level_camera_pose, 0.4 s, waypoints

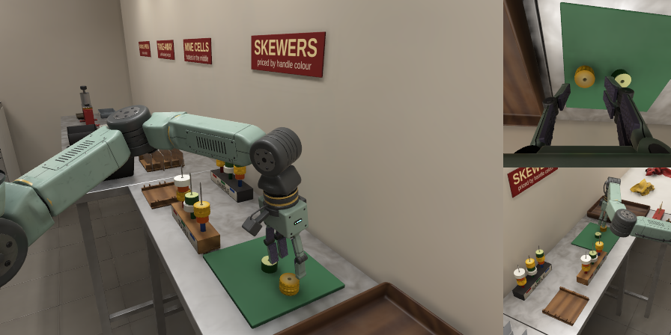R 76 410 558, 14 98 10, -56 -1 83, 57. Camera 489, 0 35 94, 100 0 0
R519603390514598510444499583057

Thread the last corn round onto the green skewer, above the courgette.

R519604389514599510443500583057
